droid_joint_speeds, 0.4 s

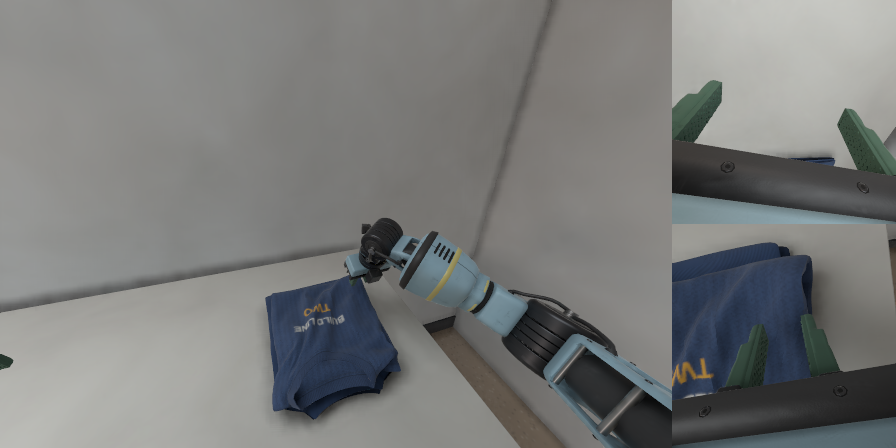R joints 90 33 -54 82 -131 83 33, 679 -247 920, 46 2 -89, 6 -100 1, 32. L joints 100 68 -53 121 85 -102 -41, 459 344 1037, 26 0 -97, 97 1 26, 110. Torso joints 411. Base. Head -17 26. Camera 199 -27 1349, 86 -27 -43, -30 -96 0

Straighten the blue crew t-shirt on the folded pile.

[0.00, -0.13, -0.02, -0.26, -0.07, -0.15, 0.00, 0.73, 0.00, 0.00, 0.00, 0.00, 0.00, 0.00, 0.00, 0.00, 0.000, 0.000, 0.000, 0.000, 0.00, 0.00]
